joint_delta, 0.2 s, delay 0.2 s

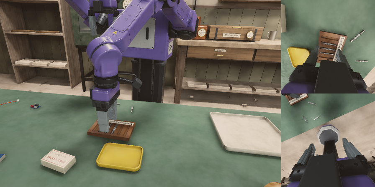R joints 139 30 75 113 100 103 -136, 356 -48 1036, 0 0 -100, 0 -100 0, 94. L joints 121 -13 8 66 17 -63 -49, 604 101 795, 0 0 -100, -99 -16 0, 59. Torso joints 644. Camera 1007 351 1096, -86 -31 -40, -35 94 3

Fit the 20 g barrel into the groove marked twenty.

L488498498493497507499500
